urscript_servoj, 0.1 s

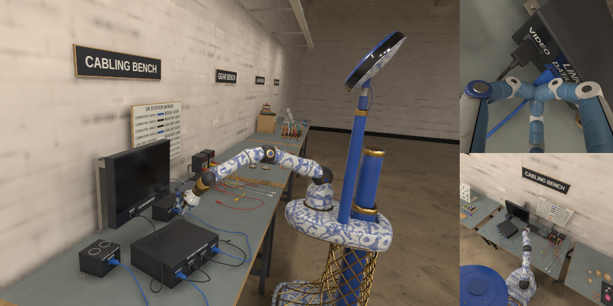R joints -24 64 18 55 125 -40 -48, 730 336 43, 60 1 -80, 31 -92 22, 0, tips 0 -10 133, 4 2 131, -8 5 133. Torso joints 529. Base. Camera 97 1527 702, 30 -92 -24, -95 -32 6
servoj([-0.4272, 1.1098, 0.3140, 0.9671, 2.1851, -0.6925, -0.8362])
rq_move(255)
set_thumb([0.000, -0.010, 0.133])
set_index([0.004, 0.002, 0.131])
set_middle([-0.008, 0.005, 0.133])
set_torso([0.529])
set_base([0.000, 0.000, 0.0000])

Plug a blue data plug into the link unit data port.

servoj([-0.4188, 1.1367, 0.3253, 0.9154, 2.1911, -0.7054, -0.8699])
rq_move(214)
set_thumb([0.000, 0.013, 0.112])
set_index([-0.020, -0.012, 0.103])
set_middle([0.020, -0.012, 0.100])
set_base([0.000, 0.000, -0.0004])
